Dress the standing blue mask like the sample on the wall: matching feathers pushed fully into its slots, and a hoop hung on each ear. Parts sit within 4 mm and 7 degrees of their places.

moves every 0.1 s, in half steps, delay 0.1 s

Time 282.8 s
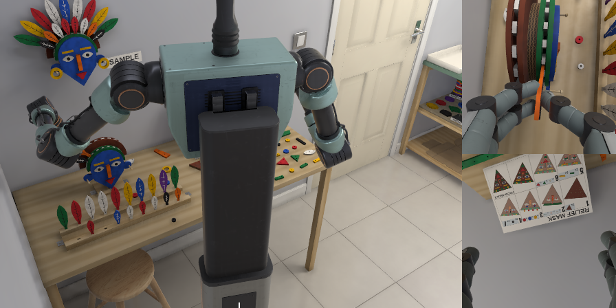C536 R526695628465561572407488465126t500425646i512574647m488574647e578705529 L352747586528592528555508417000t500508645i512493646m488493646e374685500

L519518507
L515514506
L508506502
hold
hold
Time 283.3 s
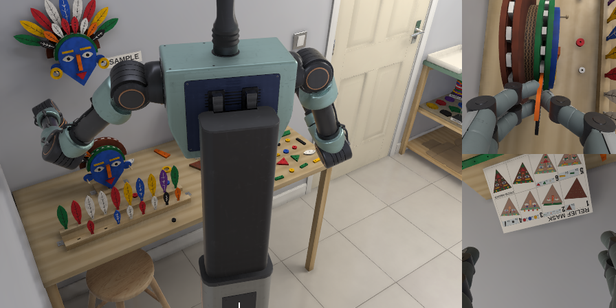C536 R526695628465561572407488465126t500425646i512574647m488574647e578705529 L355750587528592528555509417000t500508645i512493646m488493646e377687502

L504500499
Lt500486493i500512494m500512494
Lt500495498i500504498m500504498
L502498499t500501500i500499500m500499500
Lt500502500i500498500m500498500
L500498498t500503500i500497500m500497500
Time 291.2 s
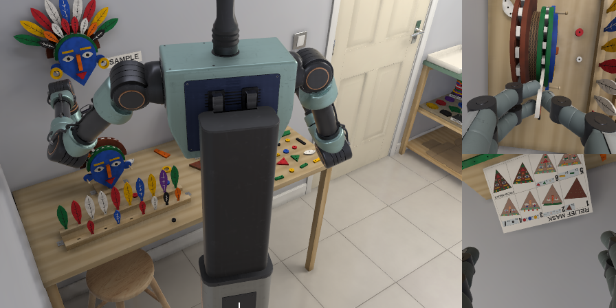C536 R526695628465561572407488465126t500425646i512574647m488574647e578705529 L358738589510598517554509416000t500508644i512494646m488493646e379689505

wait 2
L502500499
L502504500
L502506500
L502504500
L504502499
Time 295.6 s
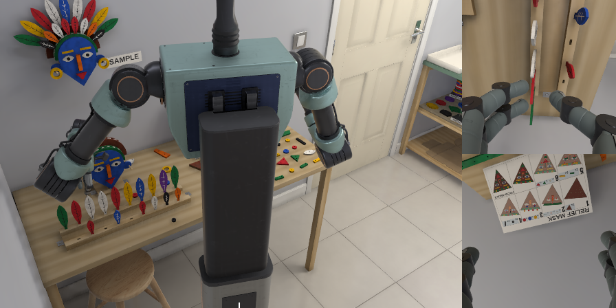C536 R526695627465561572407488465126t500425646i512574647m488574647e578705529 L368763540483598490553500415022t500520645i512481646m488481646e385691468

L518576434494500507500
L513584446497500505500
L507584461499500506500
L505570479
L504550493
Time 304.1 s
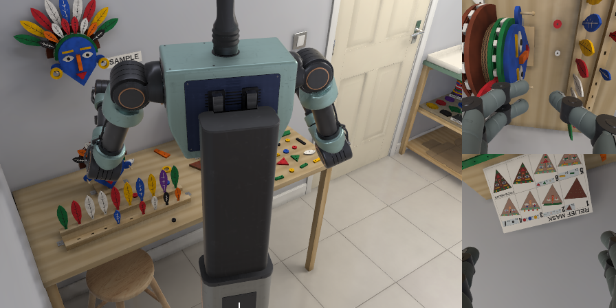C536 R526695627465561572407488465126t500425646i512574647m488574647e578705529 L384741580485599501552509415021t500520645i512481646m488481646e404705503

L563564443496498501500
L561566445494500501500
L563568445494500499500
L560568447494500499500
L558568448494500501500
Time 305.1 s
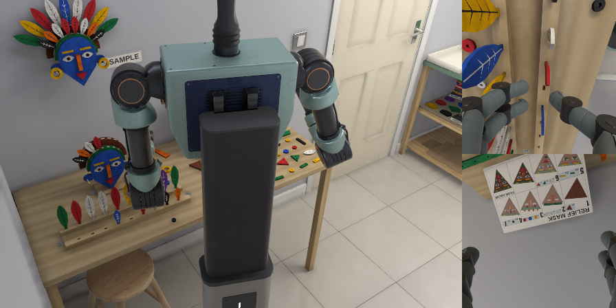C536 R527695628465561572407488465126t500425646i512574647m488574647e578705529 L413780555485599491553500415021t500520645i512481646m488481646e437711483

L504548493500500500500
L499526498
hold
hold
hold
L500500498t500497500i500503500m500503500
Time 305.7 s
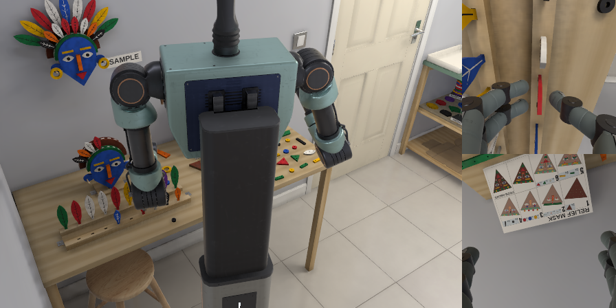C536 R526695628465561572407488465126t500425646i512574647m488574647e578705529 L413787554485598491553500415021t500520645i512481646m488481646e438711484

L500502498t500496500i500504500m500504500
hold
Lt500496500i500504500m500504500
Lt500496500i500504500m500504500
Lt500496500i500504500m500504500
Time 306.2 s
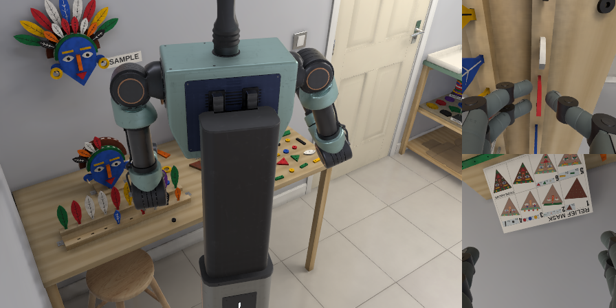C536 R526695628465561572407488465126t500425646i512574647m488574647e578705529 L414788554485598491553500415011t500514645i512486646m488486646e438711484

Lt500496500i500504500m500504500
L499496498t500496500i500504500m500504500
L499478498t500496500i500504500m500504500
L498456500t500496500i500504500m500504500
L494436509t500501500i500505500m500505500
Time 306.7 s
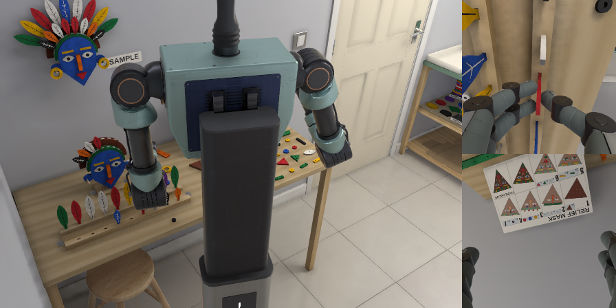C536 R526695628465561572407488465126t500425646i512574647m488574647e578705529 L413783555485599491553500415002t500510645i512491647m488491647e438711483

L489422520500502502500t500494497i500505498m500505498
L483414535499502504500t500486493i500510495m500510495
L479410551501500506500t500478488i500514492m500513492
L469422560501500506500t500480489m500513493
L455432565500500508500t500480489i500514493m500514493
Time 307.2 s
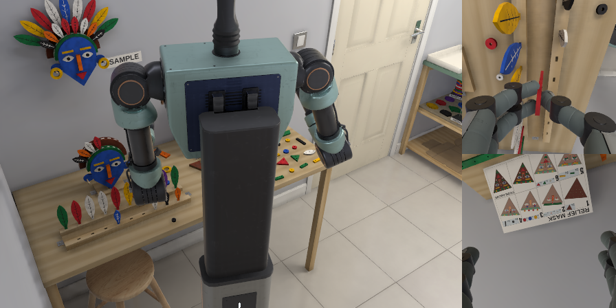C536 R526695628465561572407488465126t500425646i512574647m488574647e578705529 L408762565482598492552503415000t500508644i512493646m488493646e436711492

L444436569500500508500t500481490
L440440568500500508500m500515493
L438442567498502508500
L438444567498502508500
L438446567500500508500
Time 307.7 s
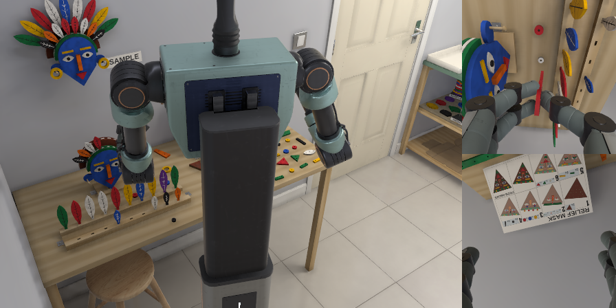C536 R526695628465561572407488465126t500425646i512574647m488574647e578705529 L392746584474596491551506414000t500508644i512493646m488493646e423708513

L439448565501500506500
L440452562501502506500
L443456558501502506500
L460472540
L476486521501500504500
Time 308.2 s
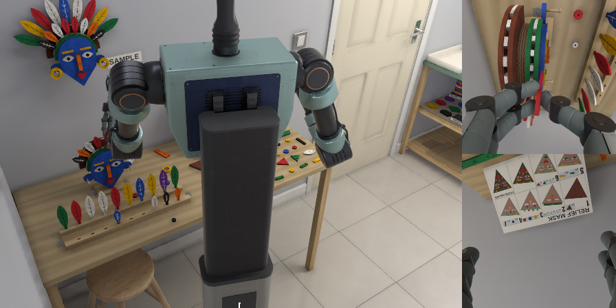C536 R526695628465561572407488465126t500425646i512574647m488574647e578705529 L378736599470595491551508414000t500508644i512493646m488493646e415700528

L490496506
L498498500
hold
hold
hold
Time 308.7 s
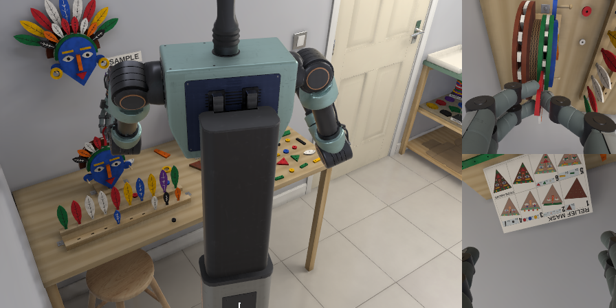C536 R526695628465561572407488465126t500425646i512574647m488574647e578705529 L376735601468594491550509414000t500508644i512493646m488493646e413698531

hold
hold
hold
L501498496
hold
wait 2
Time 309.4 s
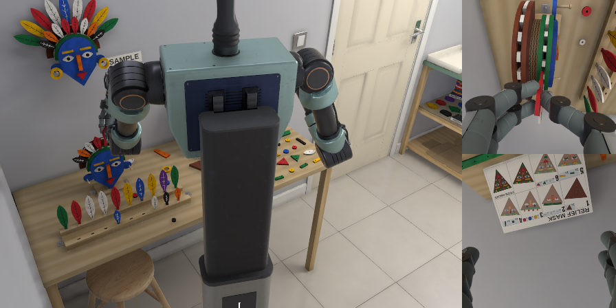C536 R526695628465561572407488465126t500425646i512574647m488574647e578705529 L376735601468594491550509414000t500508644i512493646m488493646e413698531

L501502496
L501504496
L501506496
L499504496
L499504496
L499504498
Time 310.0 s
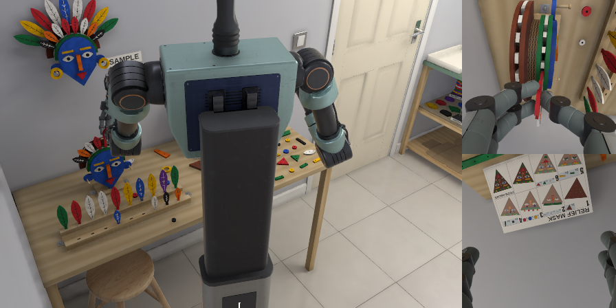C536 R526695628465561572407488465126t500425646i512574647m488574647e578705529 L376737600468594491550509414000t500508644i512493646m488493646e413699530

L499506498
L499508498
hold
hold
hold
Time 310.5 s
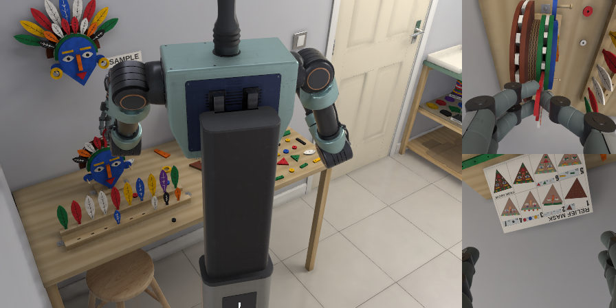C536 R527695627465560572407488465126t500425646i512574647m488574647e578705529 L376737601468594491550509414000t500508644i512492646m488492646e413699530

L499500496
L501494496
hold
hold
L500500498
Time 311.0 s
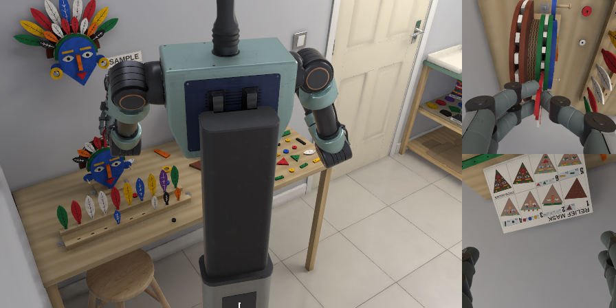C536 R526695628465561572407488465126t500425646i512574647m488574647e578705529 L376737601468594491550509414000t500508644i512492646m488492646e413699530

L500502498
L499506498
L499508498
hold
hold
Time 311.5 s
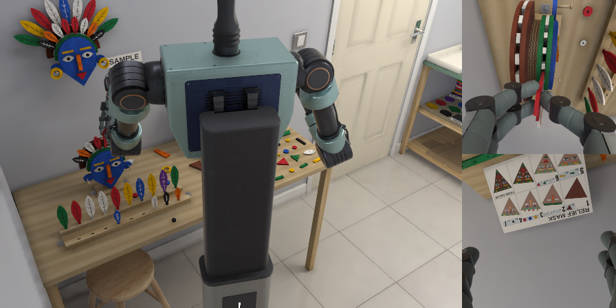C536 R527695627465560572407488465126t500425646i512574647m488574647e578705529 L376737601468594491550509414000t500508644i512492646m488492646e413699530

hold
L499498496
L501488496
L500488498
hold
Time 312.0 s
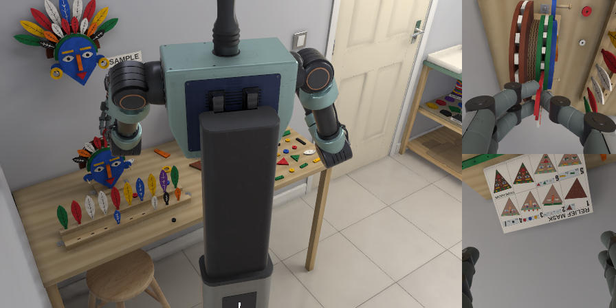C536 R526695628465561572407488465126t500425646i512574647m488574647e578705529 L376736601468594491550509414000t500508644i512492646m488492646e413699530

hold
hold
hold
L498500500t500482491i500515493
L498502500
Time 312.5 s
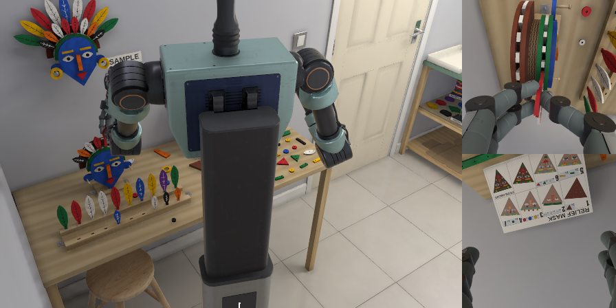C536 R526695628465561572407488465126t500425646i512574647m488574647e578705529 L376736601468594491550509414000t500508644i512492646m488492646e413699530

L499504498
L499504498
R501498496 L499504498
L500504498
L501506496
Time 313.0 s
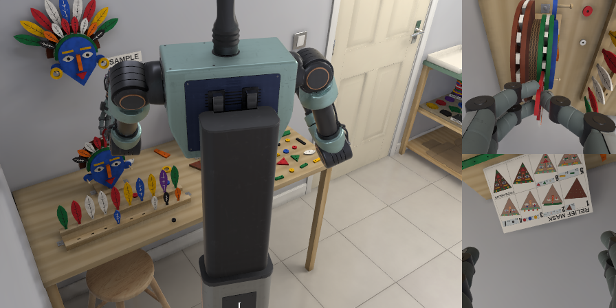C536 R526695627465561572407488465126t500425646i512574647m488574647e578705529 L376737601468594491550509414000t500508645i512492646m488492646e413699530

L499508496
hold
hold
hold
L499500498
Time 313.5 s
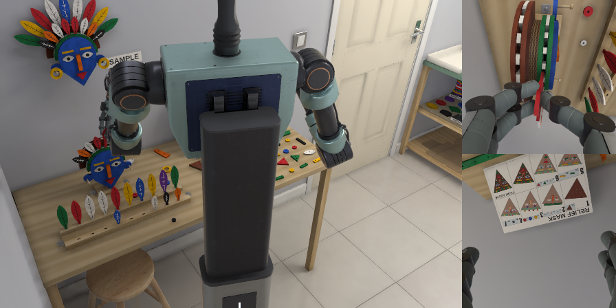C536 R527695627465560572407488465126t500425646i512574647m488574647e578705529 L376737601468594491550509414000t500508644i512492646m488492646e413699530

L500494498
L500494498
L501496496
L501500496
L501502496
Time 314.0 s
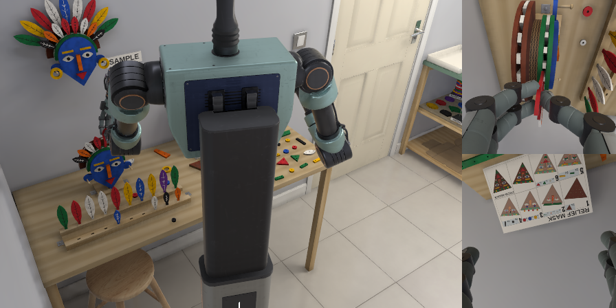C536 R526695628465561572407488465126t500425646i512574647m488574647e578705529 L376737601468594491550509414000t500508645i512492646m488492646e413699530

L499504496
L499506498
L499504498
hold
hold
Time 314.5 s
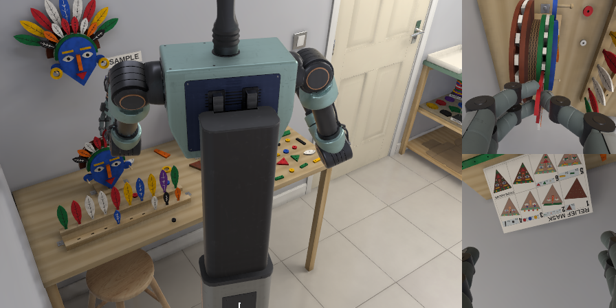C536 R526695628465561572407488465126t500425646i512574647m488574647e578705529 L376738601468594491550509414000t500508645i512492646m488492646e413699530

hold
L499512496
L497524495
L497526495
L499518496
L499510496
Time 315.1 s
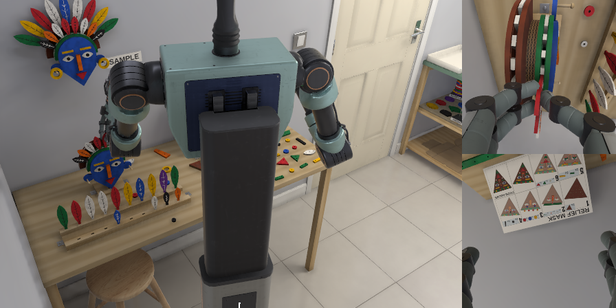C536 R526695627465561572407488465126t500425646i512574647m488574647e578705529 L375742600468594491550509414000t500508645i512492646m488492646e413699529

hold
hold
L499504498499500498500
hold
hold
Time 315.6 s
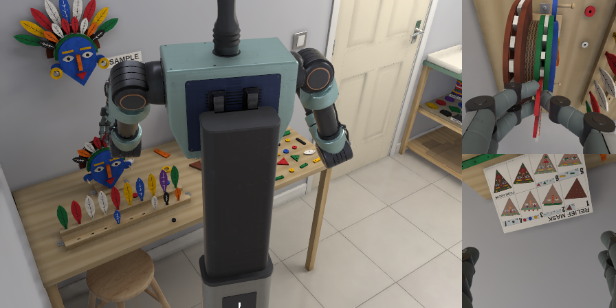C536 R527695627465561572407488465126t500425646i512574647m488574647e578705529 L375743600469594491551509414000t500508645i512492646m488492646e413699529

Lt500486493i500512494m500512495
L501502496t500495498i500504498m500504498
Lt500501500i500499500m500499500
Lt500502500i500498500m500498500
L499500498t500503500i500497500m500497500
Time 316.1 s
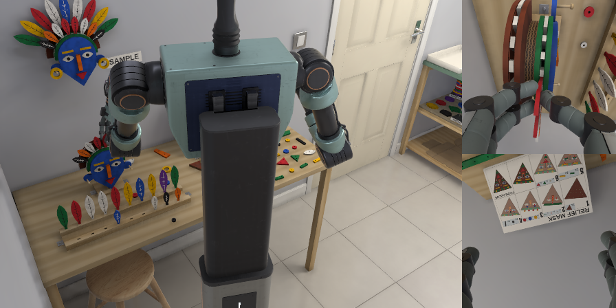C536 R526695627465561572407488465126t500425646i512574647m488574647e578705529 L375743600469595491551508414002t500509645i512490646m488491646e413699529

L499496498t500504500i500496500m500496500
L499480498t500510500i500492500m500491500
L497466495501500502500
L480458483500500508500i500494500
L459456467497500512500
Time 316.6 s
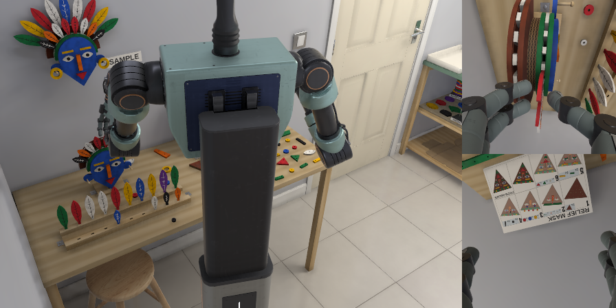C536 R526695628465561572407488465126t500425646i512574647m488574647e578705529 L373737599466594491550510414020t500519645i512483646m488482646e412699529

L441466445496500516500
L434478426493500519500
L441504412489498518500
L455526407488498514500
L469544408489498512500
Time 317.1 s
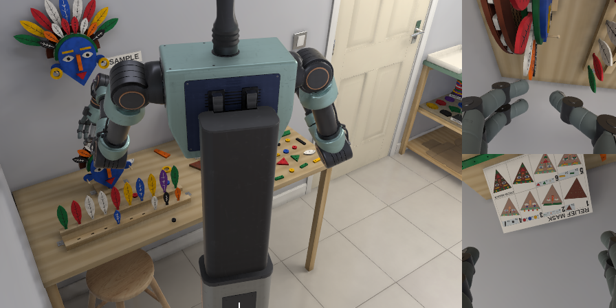C536 R526695627465561572407488465126t500425646i512574647m488574647e579705529 L359734582454588485549511414022t500520645i512481646m488481646e404701517

L477554408487498509500
L483560409488496507500
L483562409488496505500
L483560409488496505500
L479560408488496505500
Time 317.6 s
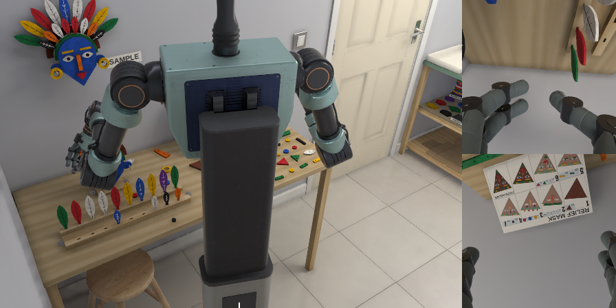C536 R526695627465561572407488465126t500425646i512574647m488574647e578705529 L353751556448581474551505414022t500520645i512481646m488481646e399704493

L477560410491498504500
L475562416491498504500
L476570430493498504500
L478576447495498505500
L489566470
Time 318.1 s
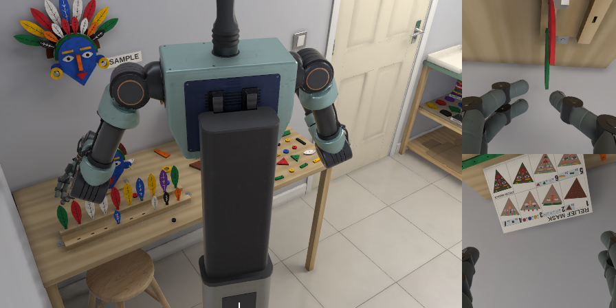C536 R526695627465561572407488465126t500425646i512574647m488574647e578705529 L346769536446577466553500415022t500520645i512481646m488481646e399703482

L497552489
L500528498
hold
hold
hold
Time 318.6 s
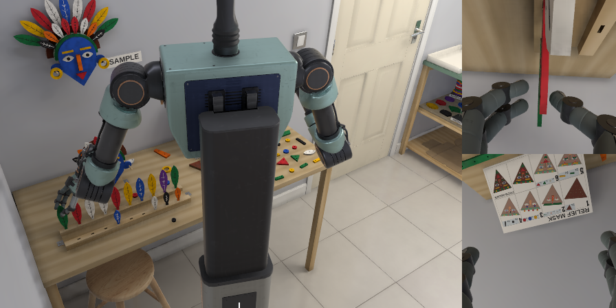C536 R526695628465561572407488465126t500425646i512574647m488574647e578705529 L346776535445577466553500415022t500520645i512481646m488481646e401704483

L501500496t500497500i500503500m500503500
L501502494i500504500m500504500
Lt500496500
Lt500496500i500504500m500504500
Li500504500m500504500
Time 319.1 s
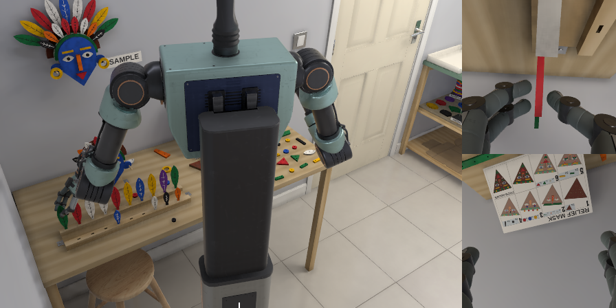C536 R526695627465561572407488465126t500425646i512574647m488574647e578705529 L346777534445577466553500415014t500516645i512485646m488485646e401704483

Lt500496500i500504500m500504500
Li500504500m500504500
L500494498t500497500i500504500m500504500
L500478498t500497500i500504500m500504500
L500462500t500497500i500504500m500504500
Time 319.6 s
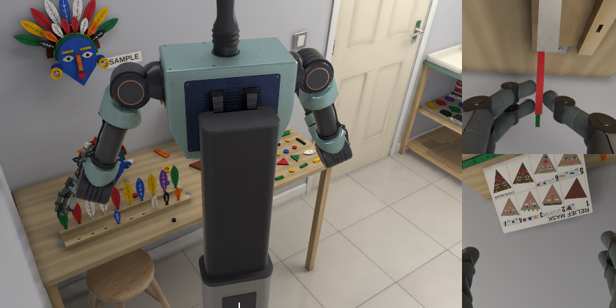C536 R526695628465561572407488465126t500425646i512574647m488574647e578705529 L346775534445577466553500415004t500511645i512490646m488490646e400704482

L496462507501500494500t500497500i500505500m500504500
L489470518507500489500t500501500i500505500m500505500
L481474537512500482500t500494498i500505498m500505498
L473474551516500475500t500486493i500510495m500510495
L465474561517500471500t500478488i500513492m500513492
